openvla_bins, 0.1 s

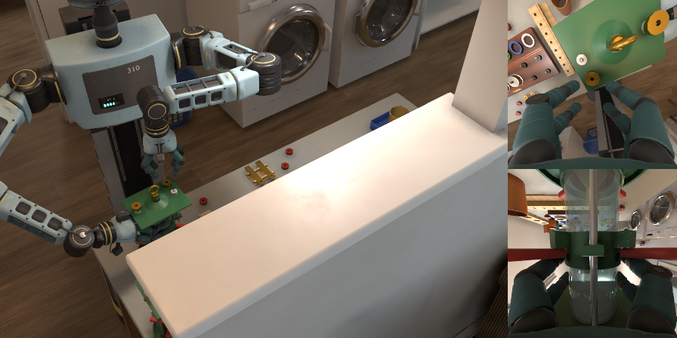R -258 133 1544, 79 -21 57, -57 -58 58, 67, tips 19 -41 130, 19 43 131, -19 39 131, -19 -38 131. L -237 -1 1521, 2 71 71, -99 12 -10, 34, tips 19 25 131, 19 -25 131, -19 -25 131, -19 25 131. Base. Camera 1343, -2 -70 -71

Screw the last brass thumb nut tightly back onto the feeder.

128 128 128 128 128 128 120 128 128 128 128 128 128 128 128 128 128 128 128 128 128 128 128 128 128 78 128 128 128 128 128 128 128 128 128 128 128 128 128 128 128
